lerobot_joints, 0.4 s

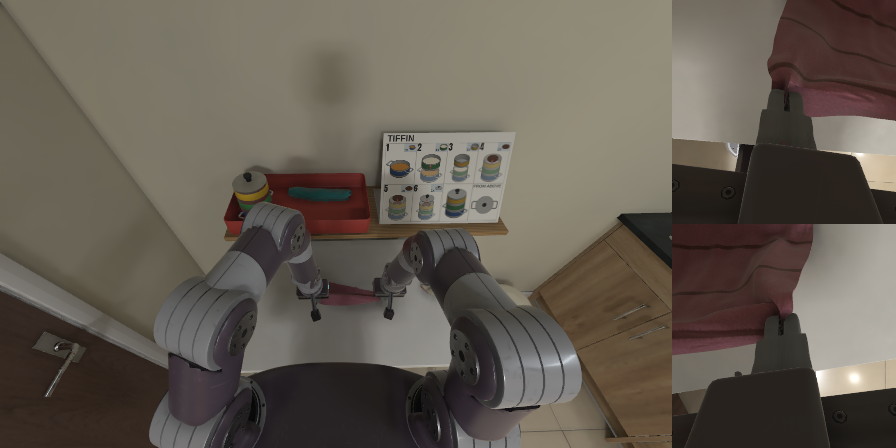R joints -4 14 80 69 -1 6 6, 414 -165 204, 19 1 -98, 0 -100 -1, 2. L joints -20 33 47 91 -5 -2 26, 406 63 203, 17 -7 -98, 0 -100 7, 2. Torso joints 887. Base. Head 0 48. Camera 22 -1 1012, 67 0 -74, 0 -100 0
{"right_j1.pos": -4.1, "right_j2.pos": 13.6, "right_j3.pos": 79.6, "right_j4.pos": 69.3, "right_j5.pos": -1.3, "right_j6.pos": 6.2, "right_j7.pos": 5.6, "right_grip.pos": 2, "left_j1.pos": -19.8, "left_j2.pos": 33.2, "left_j3.pos": 47.0, "left_j4.pos": 91.1, "left_j5.pos": -5.4, "left_j6.pos": -2.3, "left_j7.pos": 25.5, "left_grip.pos": 2, "t1.pos": 887.3, "forward.pos": 0.0, "left.pos": 0.0, "turn_left.pos": 0.0, "pan.pos": -0.1, "tilt.pos": 48.0}

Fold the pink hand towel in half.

{"right_j1.pos": -6.3, "right_j2.pos": -0.6, "right_j3.pos": 76.5, "right_j4.pos": 80.2, "right_j5.pos": -2.2, "right_j6.pos": 13.6, "right_j7.pos": 8.6, "right_grip.pos": 0, "left_j1.pos": -18.7, "left_j2.pos": 20.1, "left_j3.pos": 45.7, "left_j4.pos": 99.6, "left_j5.pos": 3.7, "left_j6.pos": 4.7, "left_j7.pos": 15.4, "left_grip.pos": 0, "t1.pos": 888.2, "forward.pos": 0.0, "left.pos": 0.0, "turn_left.pos": 0.0, "pan.pos": -0.1, "tilt.pos": 48.0}
